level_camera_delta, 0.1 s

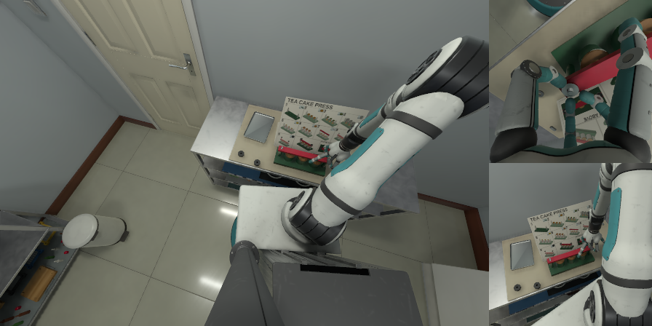R 460 801 370, 0 100 0, 20 0 98, 30, tips 0 -24 132, 99 -32 140, 13 18 133, -14 18 133, -100 -32 140. Base. Camera 920, 0 91 40, 100 0 0

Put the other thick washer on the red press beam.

R502478499500500500503t500499500i511496492m501501500r499501500l489496491
